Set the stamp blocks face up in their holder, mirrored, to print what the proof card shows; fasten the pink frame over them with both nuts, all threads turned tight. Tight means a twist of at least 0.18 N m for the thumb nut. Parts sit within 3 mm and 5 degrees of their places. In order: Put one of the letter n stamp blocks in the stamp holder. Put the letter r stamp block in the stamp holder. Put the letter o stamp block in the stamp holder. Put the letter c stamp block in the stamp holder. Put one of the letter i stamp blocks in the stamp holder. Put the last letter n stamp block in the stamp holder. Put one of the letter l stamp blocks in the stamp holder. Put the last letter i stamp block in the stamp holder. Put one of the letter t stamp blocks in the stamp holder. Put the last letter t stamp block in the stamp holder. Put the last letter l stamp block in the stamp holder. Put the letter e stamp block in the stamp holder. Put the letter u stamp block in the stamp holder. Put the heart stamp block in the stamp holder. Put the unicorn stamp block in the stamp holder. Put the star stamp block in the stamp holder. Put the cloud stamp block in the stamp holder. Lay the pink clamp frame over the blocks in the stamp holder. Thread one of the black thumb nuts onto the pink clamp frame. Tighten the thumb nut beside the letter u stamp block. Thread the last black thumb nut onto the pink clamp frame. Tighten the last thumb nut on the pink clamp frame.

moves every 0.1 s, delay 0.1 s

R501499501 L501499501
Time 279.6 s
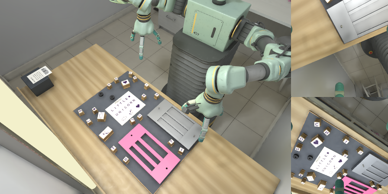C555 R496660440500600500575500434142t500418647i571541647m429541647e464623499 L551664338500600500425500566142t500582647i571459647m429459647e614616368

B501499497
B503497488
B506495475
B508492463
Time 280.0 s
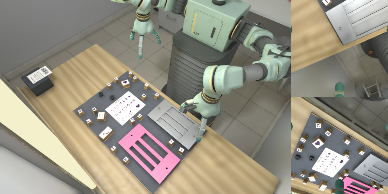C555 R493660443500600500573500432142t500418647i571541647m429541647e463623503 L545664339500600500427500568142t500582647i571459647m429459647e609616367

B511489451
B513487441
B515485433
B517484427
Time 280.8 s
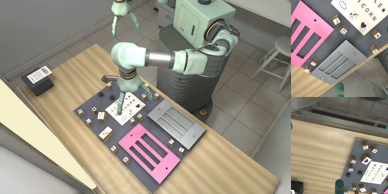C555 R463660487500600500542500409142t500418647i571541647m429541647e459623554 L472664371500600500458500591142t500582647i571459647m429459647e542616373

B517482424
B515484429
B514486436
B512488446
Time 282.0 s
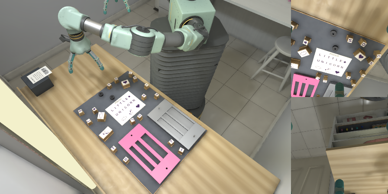C555 R454660528500600500512500401142t500418647i571541647m429541647e469623593 L427664415500600500488500599142t500582647i571459647m429459647e494616395

hold
L503505501500498500500t500494500i495503500m505503500
L505512501500496500500t500488500i489506500m511506500
L507519501500494500500t500489500i490506500m510506500
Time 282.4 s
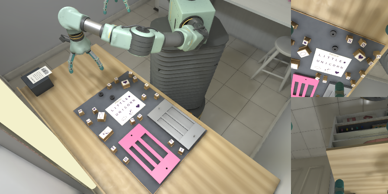C555 R454660528500600500512500401142t500418647i571541647m429541647e469623593 L427665415500600500486500599135t500576647i565462647m435462647e494617394

L507523501500492500500t500491500i491505500m509505500
L508524501500491500500t500494500i490506500m510506500
L508524502500491500500t500495500i490506500m510506500
L509524502500490500500t500495500i491505500m509505500
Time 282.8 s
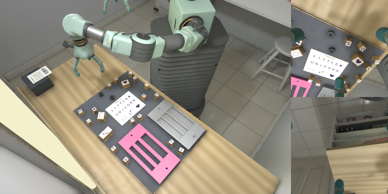C555 R454660528500600500512500401142t500418647i571541647m429541647e469623593 L429673416501600500477500597109t500565647i553469647m447469647e495622390

L509524502500490500500t500493500i490506500m510506500
L510524502500489500500t500492500i490506500m510506500
L510524502500488501500t500492500i490506500m510506500
L511524503500487501500t500492500i490506500m510506500
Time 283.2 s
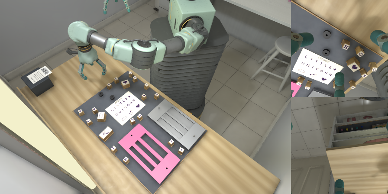C555 R454660528500600500512500401142t500418647i571541647m429541647e469623593 L432682416500600500465500594086t500557647i542476647m458476647e496627387

L512523503500486500500t500491500i490506500m510506500
L514522503500484500500t500491500i489506500m511506500
L516520503500481500500t500490500i489506500m511506500
L519519504500478500500t500488500i489506500m511506500
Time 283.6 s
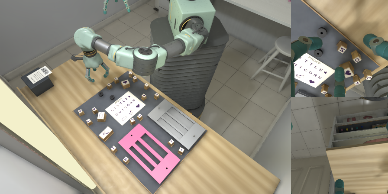C555 R454660528500600500512500401142t500418647i571541647m429541647e469623593 L436690417500600500449500586060t500545647i529483647m471483647e498632383

L520517505500475500500t500488500i490506500m510506500
L521517504500475500500t500487500i495503500m505503500
L519517504500476500500t500487499i496502499m504502499
L517518503500480500500t500496499i494503498m506503498
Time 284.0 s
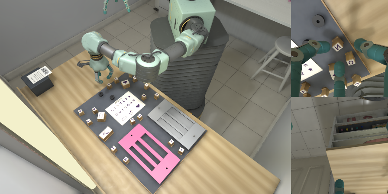C555 R454660528500600500512500401142t500418647i571541647m429541647e469623593 L442696418500600500428500569036t500529647i521488647m479488647e500637379

L512517503500484500500t500487495i481511491m519511491
L508513502t500497500i499501500m501501500
Lt500488496i489507494m511507494
Lt500503502i510495504m490495504
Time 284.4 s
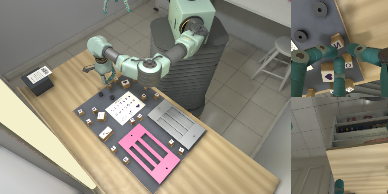C555 R454660528500600500512500401142t500418647i571541647m429541647e469623593 L445701419500600500419500558016t500521645i512493643m488493643e502640377

Lt500502502
hold
hold
hold
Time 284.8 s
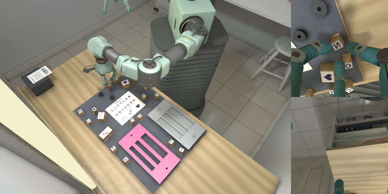C555 R454660528500600500512500401142t500418647i571541647m429541647e469623593 L445701419500600500419500558029t500523647i519489646m481489646e502640377

hold
L502497501
hold
hold
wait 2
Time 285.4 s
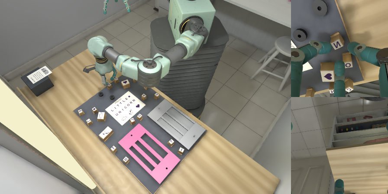C555 R454660528500600500512500401142t500418647i571541647m429541647e469623593 L445701419500600500419500558029t500523647i520489646m480489646e502640377

L502506499
L502513498501501500500
L502518498
L501518498
L501516499
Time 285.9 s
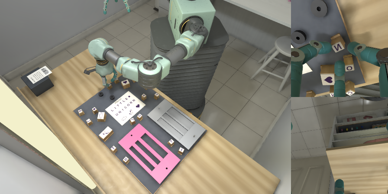C555 R454660528500600500512500401142t500418647i571541647m429541647e469623593 L445705419500600501419500559029t500523647i520489646m480489646e502643376

L501514500t500496500i497501500m503501500
L502509501t500495500i496502500m504502500
L502505501t500495500i496502500m504502500
Lt500495500i496502500m504502500
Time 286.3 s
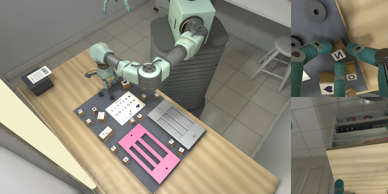C555 R454660528500600500512500401142t500418647i571541647m429541647e469623593 L445710418501600501419500559023t500519647i517490646m483490646e502645376

Lt500495500i496502500m504502500
Lt500495500i500499500m500499500
Lt500498499i497502498m503502498
Lt500497497i493504496m507504496
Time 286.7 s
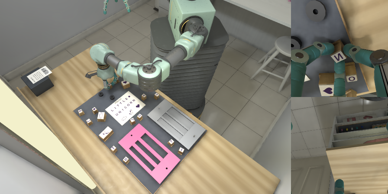C555 R454660528500600500512500401142t500418647i571541647m429541647e469623593 L446710418500600501419500559018t500514647i516491647m484491647e502645376

L501498500t500498498
L501495500t500497499i492503498m507503498
L501491500i493502498m507502498
L505483498
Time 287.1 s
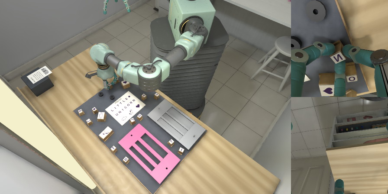C555 R454660528500600500512500401142t500418647i571541647m429541647e469623593 L446709418500600501419500559016t500514646i515492647m485492646e502645376

L511476494499501501500
L523472485
L534472477499502500500
L544477469
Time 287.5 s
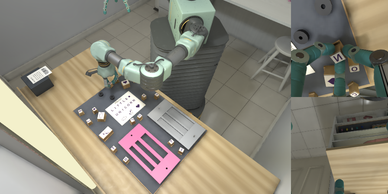C555 R454660528500600500512500401142t500418647i571541647m429541647e469623593 L449702416500600500420500560016t500514646i515492647m485492647e508641372

L550481465500502499500
L555487462500502499500
L558490460500502499500
L561493458500502499500
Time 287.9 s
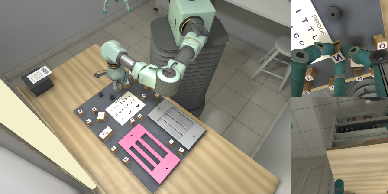C555 R454660528500600500512500401142t500418647i571541647m429541647e469623593 L466697404500600500421500561016t500514646i515492647m485492647e526640362

L563494456499502499500
L565496455499503499500
L566497454499503499500
L566499455t500498499i492501497m508501497
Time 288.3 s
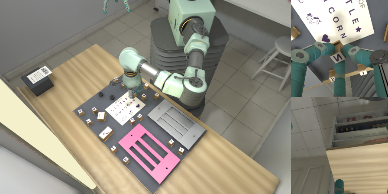C555 R454660528500600500512500401142t500418647i571541647m429541647e469623593 L486695390500600499423501564016t500514646i515492647m485492647e551645356

L565499455500502499500
L563500457499502499500
L560500459499503499500
L557501462
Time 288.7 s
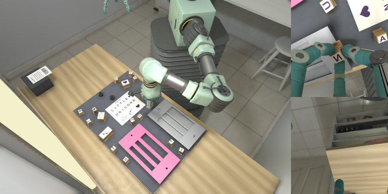C555 R454660528500600500512500401142t500418647i571541647m429541647e469623593 L507695375501600499424501566016t500514646i515492647m485492647e575655356

L554502464499502499500e556509514
L550503465499502499500e552501515
L547503467499502499500
L543505470499502499500
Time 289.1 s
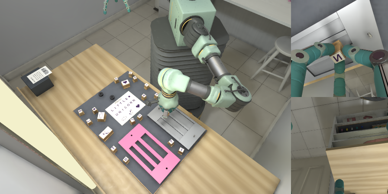C555 R454660528500600500512500401142t500418647i571541647m429541647e469623593 L525697363501600499426502567016t500514646i515492647m485492647e594657362

L539505474
L534508477
L529511481499501499500
L522513486
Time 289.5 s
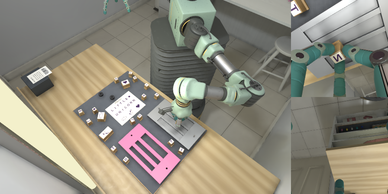C555 R454660528500600500512500401142t500418647i571541647m429541647e469623593 L538699354502600499427502568016t500514646i515492647m485492647e605657367

L515513491
L508509495e504507503
Lt500499500
hold
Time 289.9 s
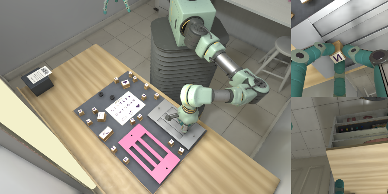C555 R454660528500600500512500401142t500418647i571541647m429541647e469623593 L542704351503600498428503569016t500514646i515492647m485492647e608659369

L501499501
hold
hold
hold
L501498497502502501500
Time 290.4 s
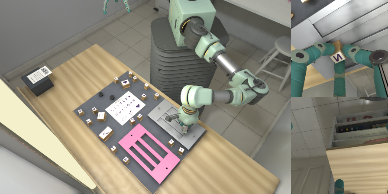C555 R454660528500600500512500401142t500418647i571541647m429541647e469623593 L542704351503600498428503569016t500514647i515492647m485492647e608659369

L501498494504503502500
L501499494504503502500
hold
L501500500
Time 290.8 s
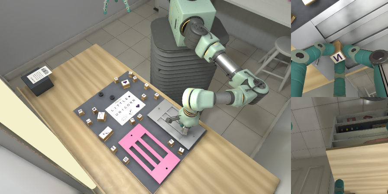C555 R454660528500600500512500401142t500418647i571541647m429541647e469623593 L542704349501600502430499571016t500514647i515492647m485492647e608659369

L501500501
L501501501
L501503501
L501504500
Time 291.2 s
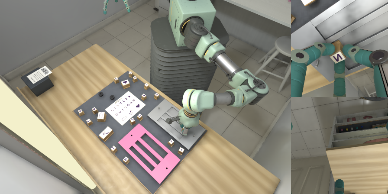C555 R454660528500600500512500401142t500418647i571541647m429541647e469623593 L542705349501600502430499571016t500514647i515492647m485492647e608659369

L502504500
L502503500
hold
hold
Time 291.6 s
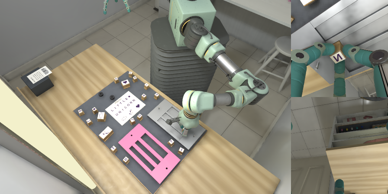C555 R454660528500600500512500401142t500418647i571541647m429541647e469623593 L543706349501600502430499571016t500514647i515492647m485492647e608660369

hold
Li494501498m506501498
L500498501t500500499i498500499m502500499
L500498501500499500500t500501500i501500500m499500500
Lt500502500i502499500m498499500
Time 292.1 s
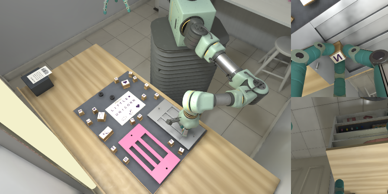C555 R454660528500600500512500401142t500418647i571541647m429541647e469623593 L543706349501600502430499571018t500514646i516491647m484491647e608660369

L501497501t500504501i503498500m497498500
L501495501t500505500i504498500m497498500
L501487501t500506500i503498500m497497500
L499478500500499500500m499499500
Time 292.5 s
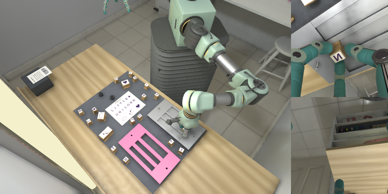C555 R454660528500600500512500401142t500418647i571541647m429541647e469623593 L543705348501600502429499571026t500520647i519489647m481489647e608659369

L490471496500492500500
L477469490500483500500t500501500
L460475481499471500500
L446483474499461500500
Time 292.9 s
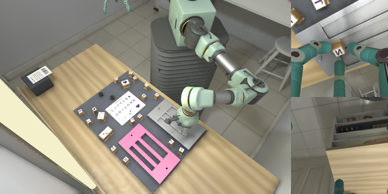C555 R454660528500600500512500401142t500418647i571541647m429541647e469623593 L537696345500600502419499559029t500522647i520489647m481489647e601655365

L436491469499454499500
L430496467499450500500
L429498466499448500500
L429498466498448500500
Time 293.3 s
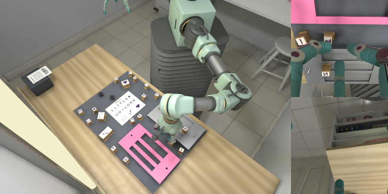C555 R454660528500600500512500401142t500418647i571541647m429541647e469623593 L515695334501600502400500509029t500522647i520489647m481489647e579652357

L432499467499450500500
L435500469498452500500
L440503471498456500500e425487505
L445505474498459500500
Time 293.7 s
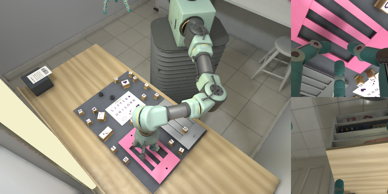C555 R454660528500600500512500401142t500418647i571541647m429541647e469623593 L493695323501600501411501455029t500522647i520489647m481489647e554649355

L451507476498464501500
L459510480498469501500
L470514485499477501500
L481516491499485501500
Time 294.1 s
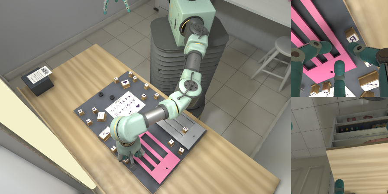C555 R454660528500600500512500401142t500418647i571541647m429541647e469623593 L478699316500600501433501426029t500522647i520489647m481489647e533647359

L491512495499492500500
hold
hold
hold
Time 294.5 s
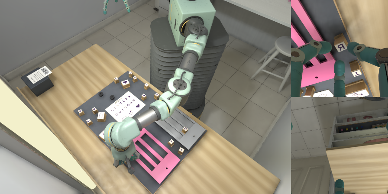C555 R454660528500600500512500401142t500418647i571541647m429541647e469623593 L475702314500600500439500421029t500522647i520489647m481489647e528648361

L501498502
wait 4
L502497503
hold
hold
